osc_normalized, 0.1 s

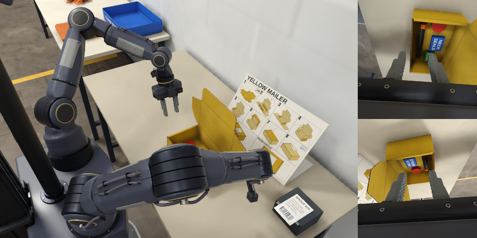R 495 -227 206, 6 59 -80, -99 11 1, 40. L 469 110 228, 0 -28 -96, 100 1 0, 40. Base. Camera 71 -668 972, 36 65 -67, 87 -49 0

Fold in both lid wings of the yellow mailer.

[0.135, -0.025, 0.016, 0.032, 0.007, 0.025, 0.27, 0.110, 0.060, 0.049, 0.019, 0.006, -0.001, 0.28, 0.000, 0.000, 0.000]
